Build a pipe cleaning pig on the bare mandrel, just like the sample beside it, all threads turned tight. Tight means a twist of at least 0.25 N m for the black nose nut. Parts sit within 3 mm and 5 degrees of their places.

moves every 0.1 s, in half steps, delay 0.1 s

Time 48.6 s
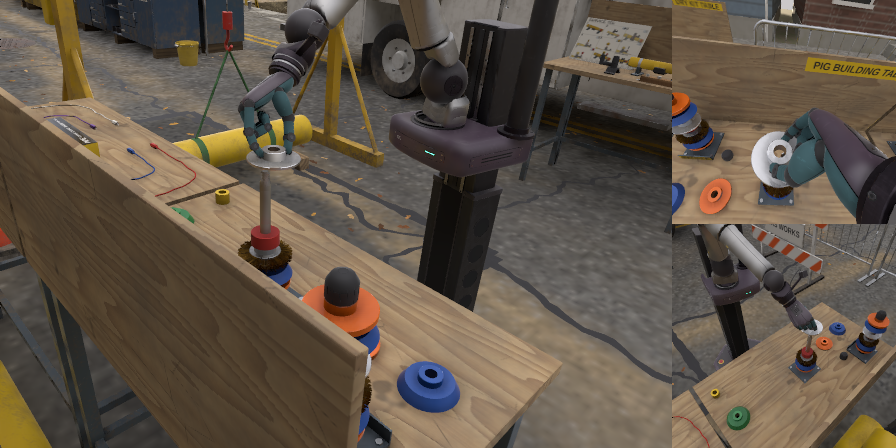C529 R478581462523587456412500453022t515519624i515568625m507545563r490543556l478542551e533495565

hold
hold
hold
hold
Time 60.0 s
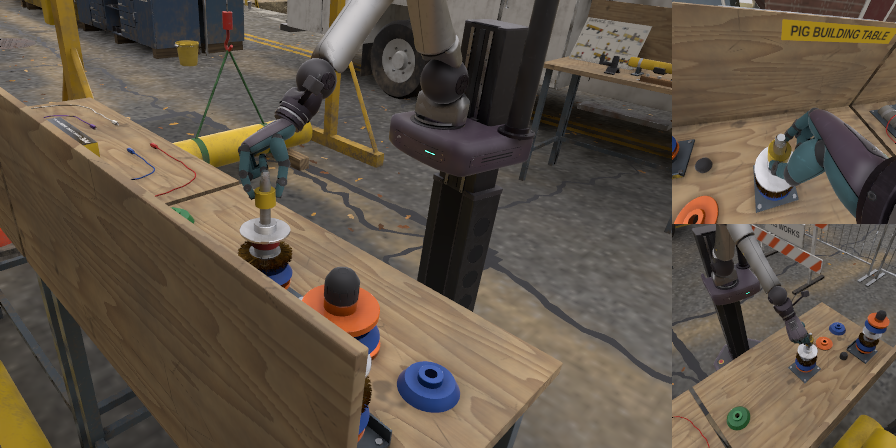C529 R475605463512587452403500476019t518522624i515567625m506545563r490543556l478542551e537499544

R500542506
hold
hold
hold
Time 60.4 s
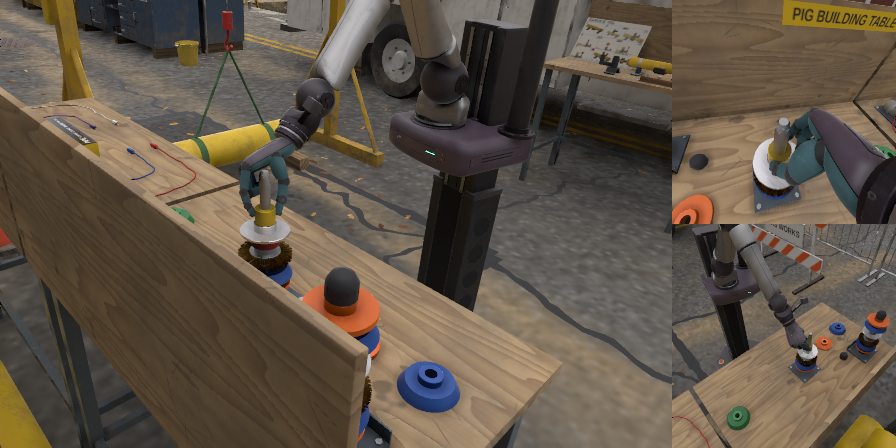C529 R475610463512587451403500476019t517522624i515567625m506545563r490543556l478542551e534501542

hold
R500500506t499514497i502486496
R500498510t500501500i500500501
R497492518502500498500t500498500i500502500
R499488532t500496500i500504500
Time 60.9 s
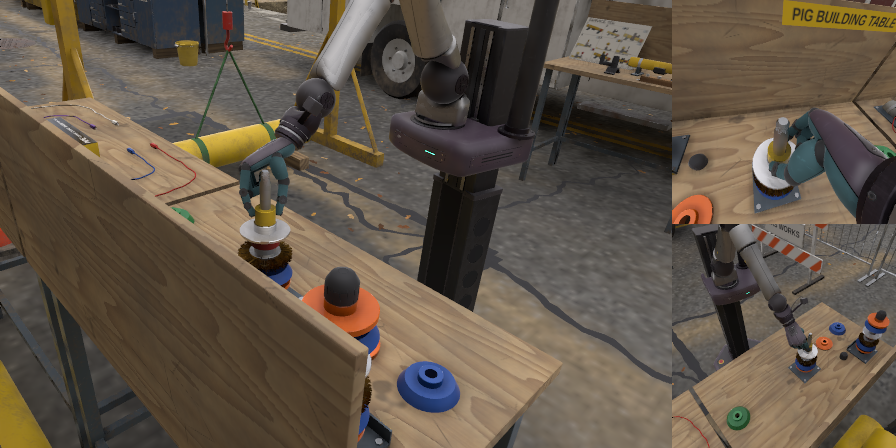C529 R475610464512587451403500476021t517521625i515569626m506545563r490543556l478542551e534501542

R508482554500502500500t499491499i500511499m500500502r500499502l500499501
R523482573500504500500t499480500i500522500m500499506r500496504l501498505
R549488578500506500500t499484500m500500506r500499505l500499503
R577498565t499491500m500500506r500499503l501499505
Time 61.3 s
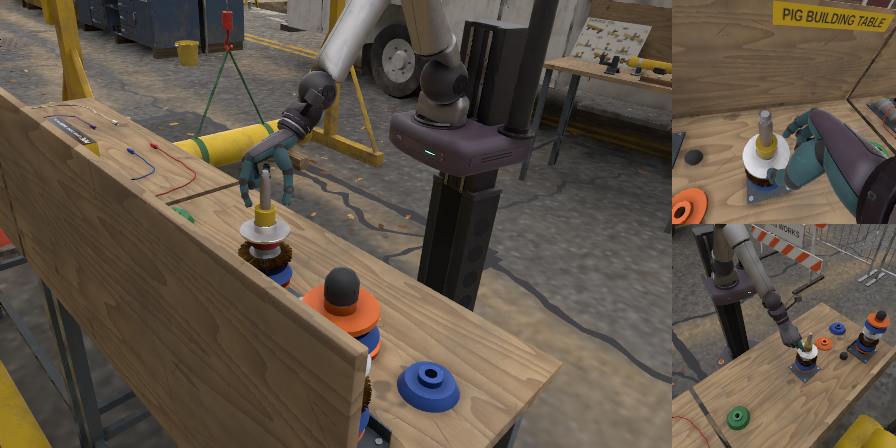C529 R476608472511587452403500478043t516506625i514586626m506544567r490541559l478540554e535499548

R607508535500500500500m500500505r500501504l501499504
R626514506500496500500m500499504
R631520472500490500500m500499503r500501503l500500502
R629526446500488500500r500500502l500500501
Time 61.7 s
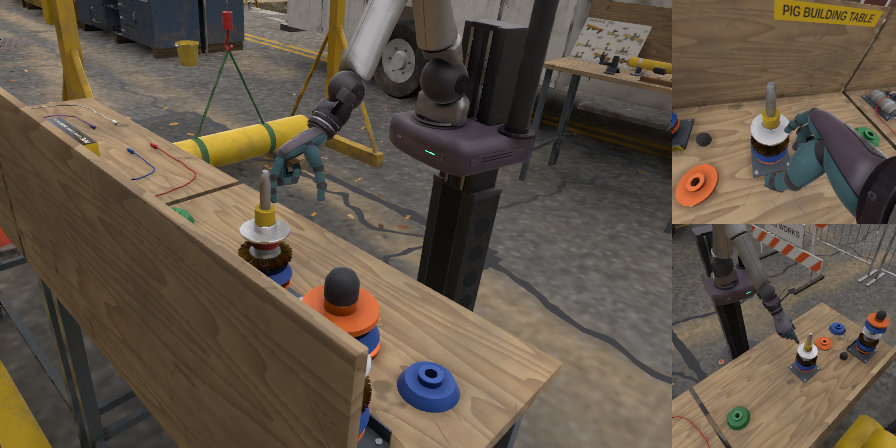C529 R495610476511587452403500477051t515502624i515591625m506544574r490541564l479539559e546493549

R618532423500486500500
R606538409500484500500r500499501
R595540396500482500500r500499501
R587544390500482500500
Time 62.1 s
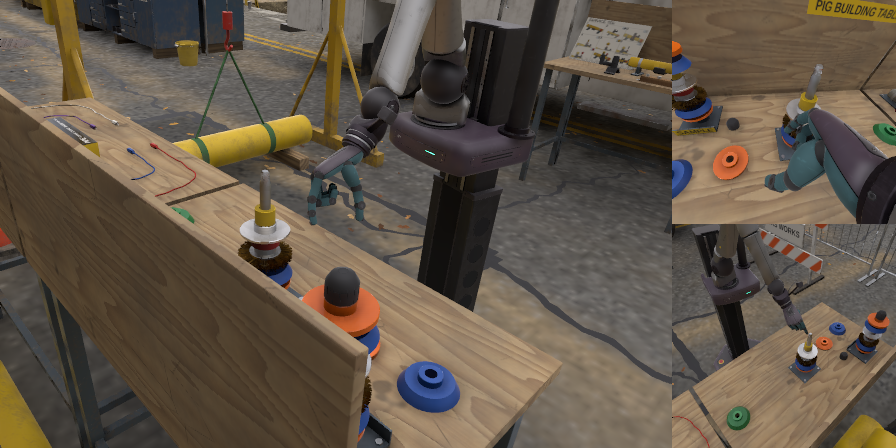C529 R510614465515587453405500470051t515502624i515591625m506543574r490541565l479539559e551495541

R583546386500482500500
R581548383500482500500
R581548383500482500500e538558414
R581548385498482500500e542562416
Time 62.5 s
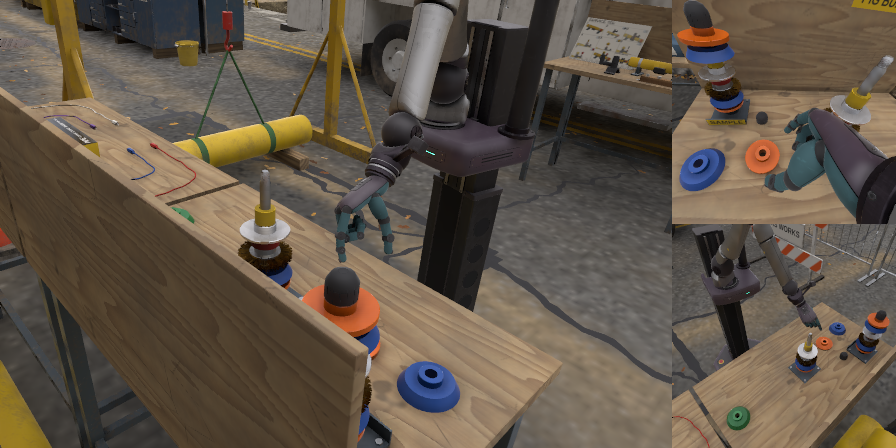C529 R523622447519587455408500461051t515502624i515591625m506543574r490540566l479539559e555502527

R583548386498482500500
R583550388498482500500
R583552388500482500500
R579558391500482500500
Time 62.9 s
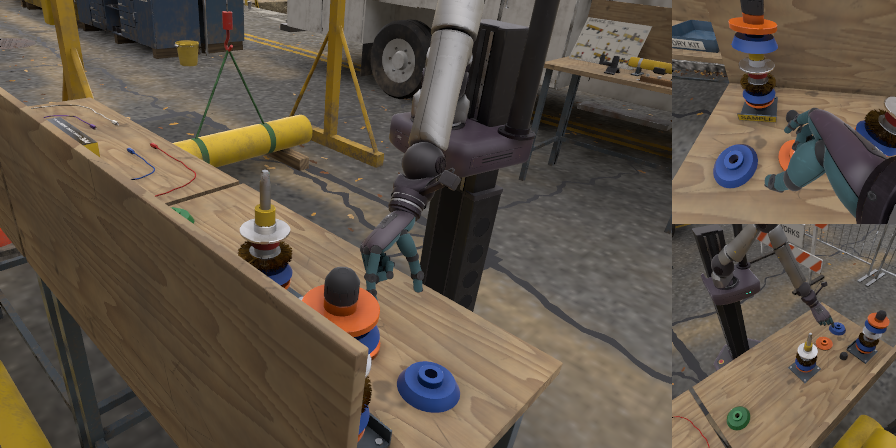C529 R536630428524587457412500452051t515502624i515591625m506543574r490540566l479539559e562512514

R570568401500484500500
R560578419498486500500
R540574446
R523562471
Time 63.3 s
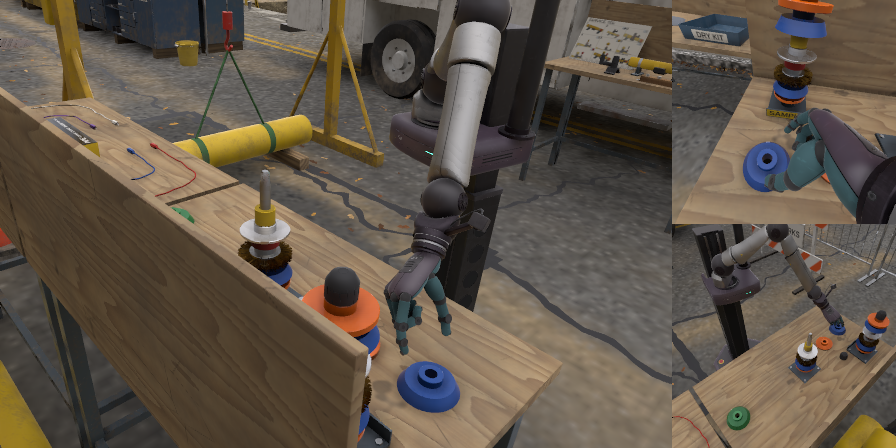C529 R547641413528587459417501445051t515502624i515591625m506543574r490540566l479539559e569524503

R511540488
R504522498
R502510500
hold
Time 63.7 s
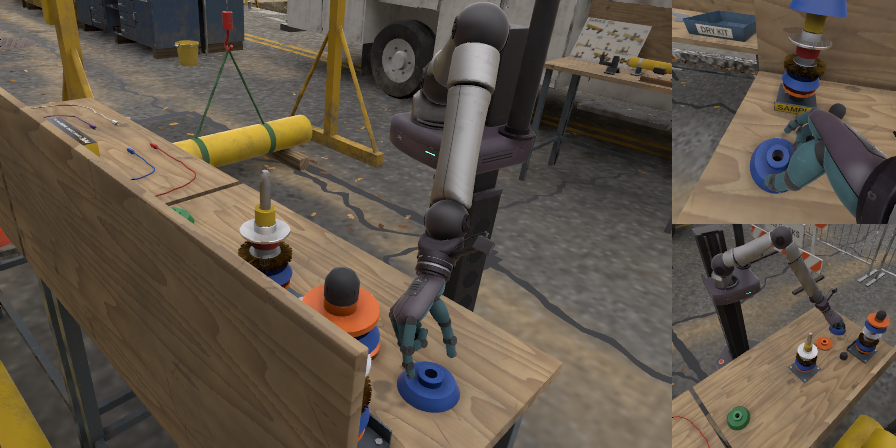C529 R549648410528587459417500444051t515502624i515591625m506543574r490540566l479539559e568532499

hold
hold
hold
R502518502t500512500i501489500
R502536500500498500500
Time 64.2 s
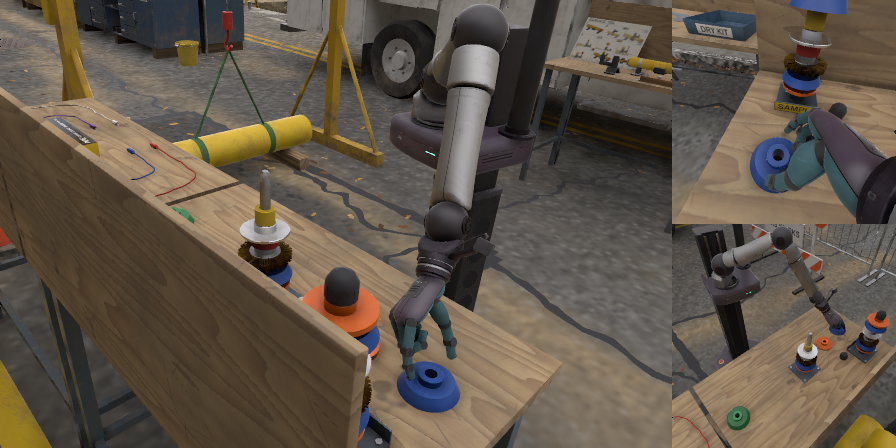C529 R549648410528587459417500444050t515502624i515591625m506543574r490540566l479539559e568533499

R502538500t500511500i500489500
R500526500t500510500i500488500
R502510500t500509500i500488500
Rt500509500i500494500
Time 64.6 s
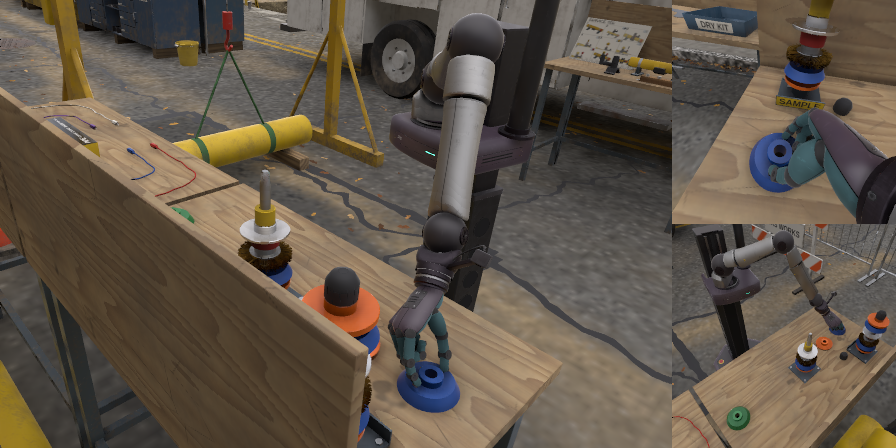C529 R550653409529587459418500443025t516518625i515573626m506543574r490540566l479539559e566537497

Rt499508500i499494500
Rt500507498i501489497m500500499r500500499
Rt501517496i503478494m500500497r500500497l500500497
Rt502526492i505471490m500500497l501500497
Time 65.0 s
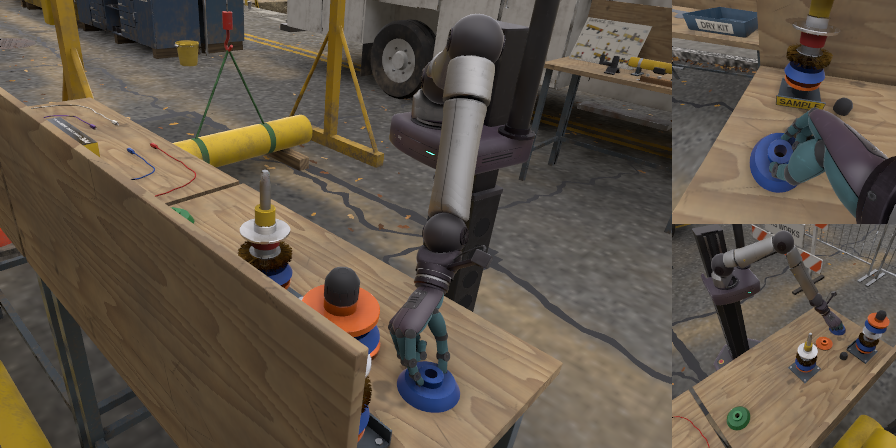C529 R550654409529587459418500443022t516520624i515570625m506543573r490540564l479539558e566537497

Ri504473491m500500497r500500497
R500500504t501529492i503472490m500500497r500500497l501501498
R498488504t501528492i502471490m500500497l500500498
R496472508m500500497r500500497l500500498
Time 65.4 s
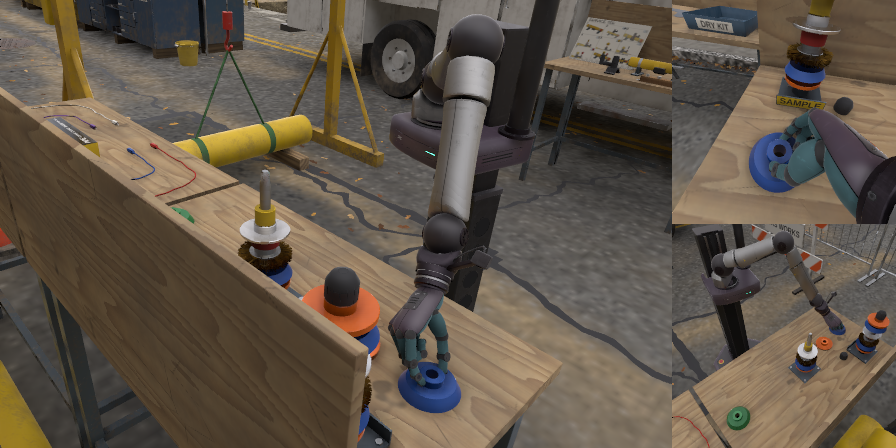C529 R550654409529587459418501443021t517521624i517570625m506543569r490540561l479540555e566537497

R485442515500502500500m500500497l500500498
R471416525498504500500t503520495i500479493m500500497r500501497l500501498
R452396538498508500500t503512498i498487497m500500497l500501498
R438392549500510500500t504515497i499484496m500500497r500501498l500501498
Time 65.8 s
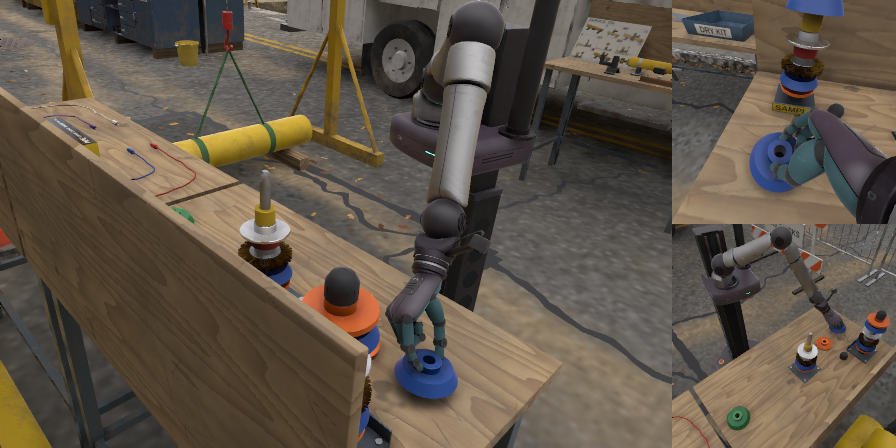C529 R547645411528587459417500444021t514520624i517569626m506543566r490541558l479540553e566531499

R428390555500510500500t503519496i502481495m500501498r500501499
R421390559500510500500t502522494i503478493l500501499
R419392560500510500500t502525494i504476492m500501499r499501499
R419392562500512500500t502527492i504473490r499501499
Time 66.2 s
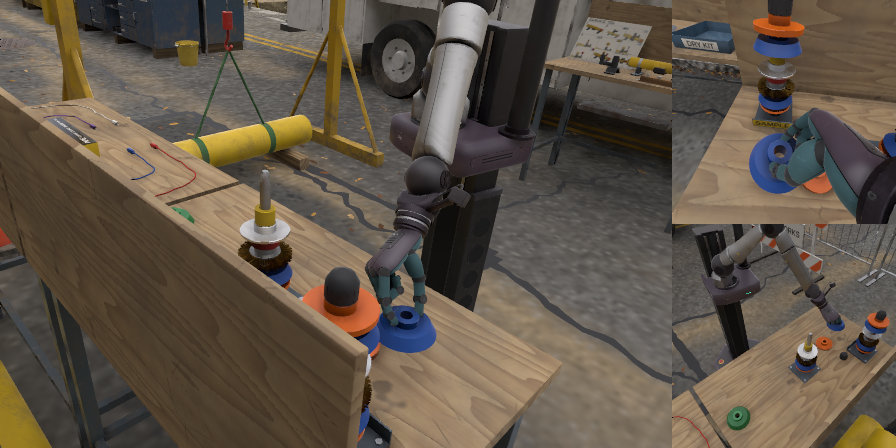C529 R536629419526587457414500449022t516520624i515569625m506544563r490542557l478542551e563518509

R419394562500512500500t502529492i504472490r499501499
R417394564500512500500
R417396564500510500500
R417396564500510500500
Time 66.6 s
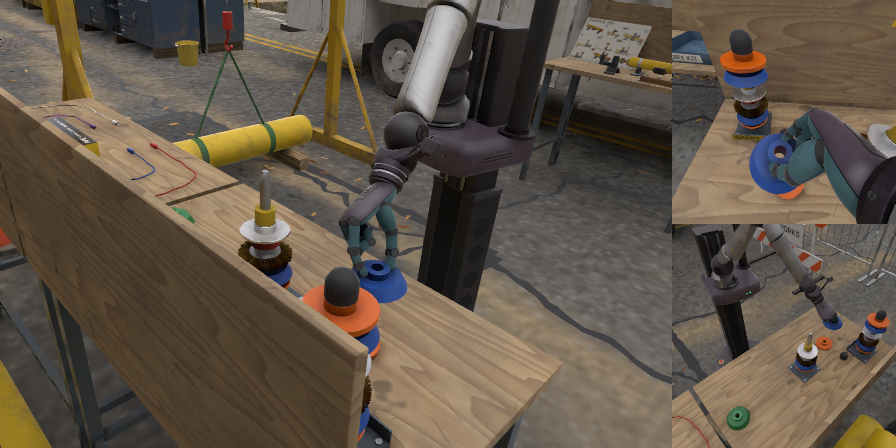C529 R523612428523586455411500454022t516520624i514569625m506545562r489543556l478542551e562506520

R415398564500512500500
R417398564500512500500
R415398564500512500500
R415398566500512500500
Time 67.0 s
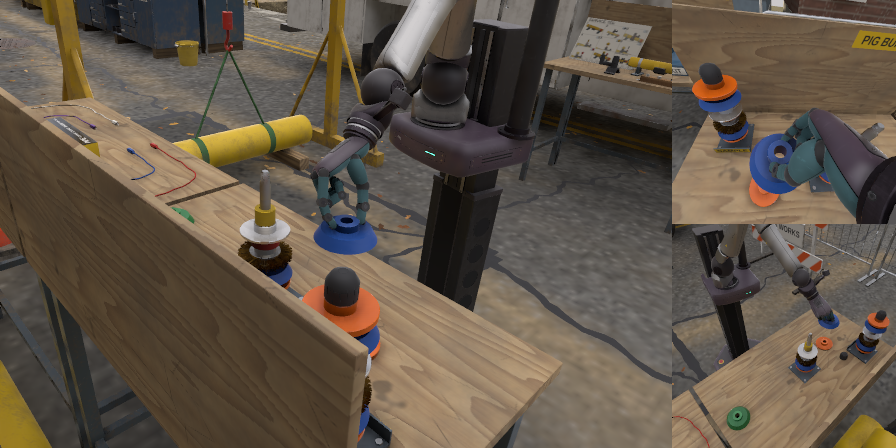C529 R508595439520587454408500461022t516520624i514569625m506545562r489543556l478542551e562497533

R413402568500512500500
R411408570500512500500
R405420574500512500500
R400434578500514500500
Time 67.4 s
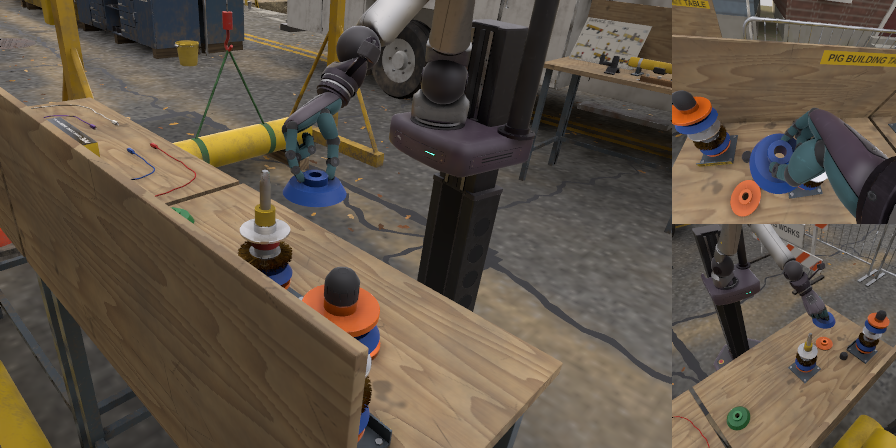C529 R494580449517587453406500467022t516520624i514569625m506545562r489543556l478542551e562493541

R400462578500514500500
R409490574500514502500
R429510559500512502500
R450520542
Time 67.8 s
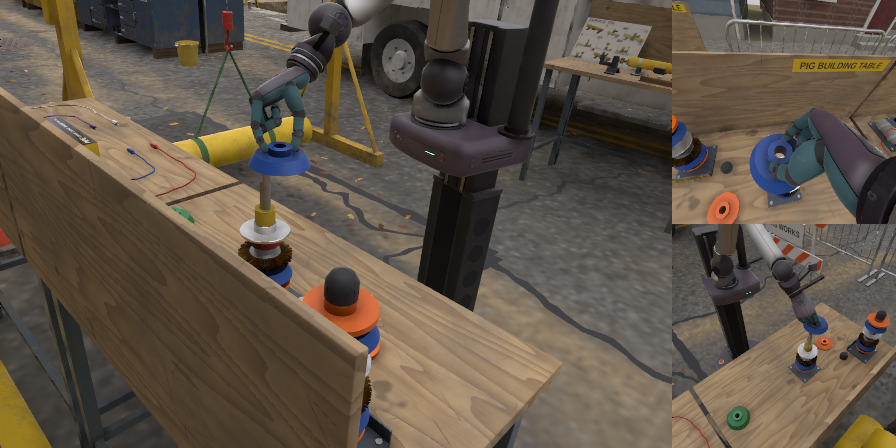C529 R479577460513587452404500474022t516520624i514569625m506545562r489543556l478542551e558492545

R473518525500506500500
R485514515
hold
hold
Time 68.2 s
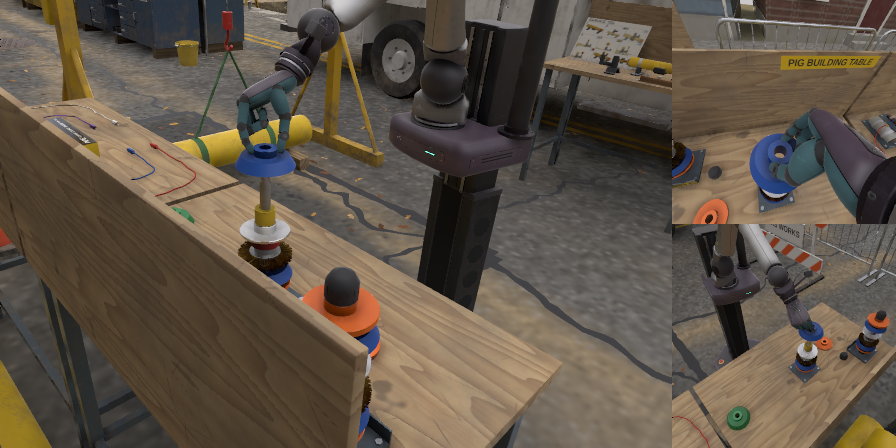C529 R475579463512587452403500476022t516520624i514569625m506545562r489543556l478542551e556492545

hold
hold
R500512504
R500528502
R500546502
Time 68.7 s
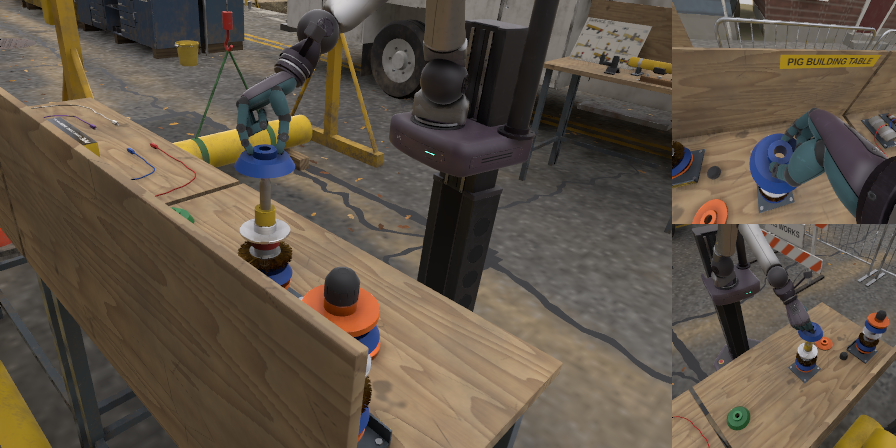C529 R475580463512587452403500476022t516520624i514569625m506545562r489543556l478542551e555493545

R502556502
R502568504
R502580504t501529491
R502578504
